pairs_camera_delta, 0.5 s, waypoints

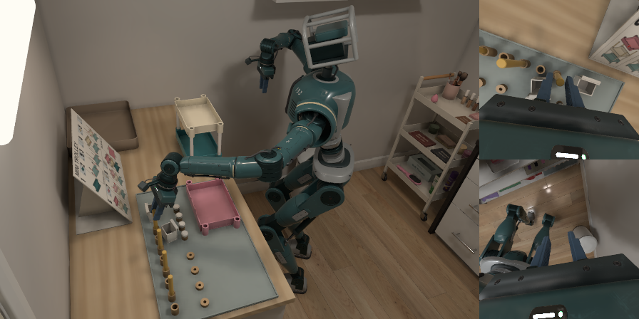R 113 -342 1799, -8 79 61, -25 -61 75, 34. L -286 184 1272, -36 81 46, -44 -58 68, 25. Base. Camera 1049, 7 -79 -61

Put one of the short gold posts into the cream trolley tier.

R: position x=+0 y=+0 z=+0 | L: position x=+0 y=+1 z=+1 rotation rx=+0.0 ry=+0.0 rz=+0.1 grip=-25 | base forward=+0 left=+0 turn_left=+0.0
